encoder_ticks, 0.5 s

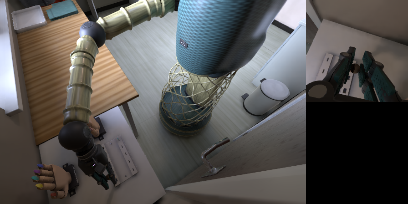R joints 86 3 91 70 -81 -58 -26, 811 346 140, 2 54 -84, 100 -2 1, 19. Torso joints 597. Base. Camera 672 472 759, -26 -45 -86, -85 53 -2
3024,2078,3079,2845,1126,1382,1757,19,597,0,0,2048

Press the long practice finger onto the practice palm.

3066,2184,3116,2953,1155,1330,1771,0,601,0,0,2048
